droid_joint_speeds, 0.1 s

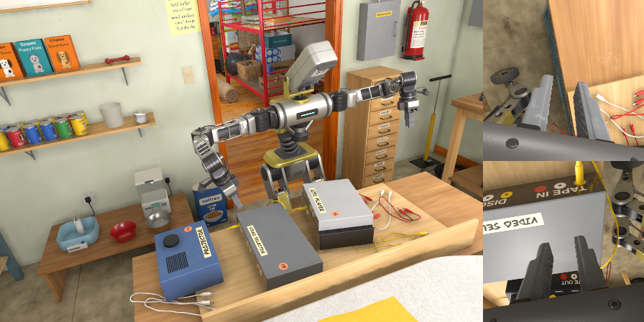R joints 90 85 -85 80 -70 96 89, 383 -488 183, 1 35 -94, -100 3 0, 24. L joints 90 89 -64 119 -84 107 -87, 340 403 273, 16 5 -99, 88 -46 12, 24. Torso joints 397. Base. Camera 1355 -800 897, -83 30 -47, 38 92 -10

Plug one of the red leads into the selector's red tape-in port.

[-0.01, 0.00, 0.00, 0.01, 0.00, -0.01, 0.00, 0.78, 0.00, 0.00, 0.00, 0.01, 0.00, 0.00, 0.00, 0.78, 0.000, 0.000, 0.000, 0.49]
